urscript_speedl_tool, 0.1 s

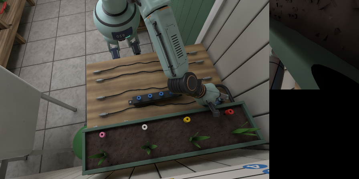R 323 557 177, 77 63 -4, -61 76 22, 2, tips 0 -5 141, 11 1 144, -10 2 144. Base. Camera 1353, -7 92 40, 100 8 0

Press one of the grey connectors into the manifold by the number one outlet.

speedl(in_tool([-0.006, -0.032, -0.026, 0.00, 0.00, 0.00]), a=5)
rq_move(231)
set_thumb([0.000, 0.000, 0.000])
set_index([0.000, 0.000, 0.000])
set_middle([0.000, 0.000, 0.000])
set_base([0.000, 0.000, 0.00])
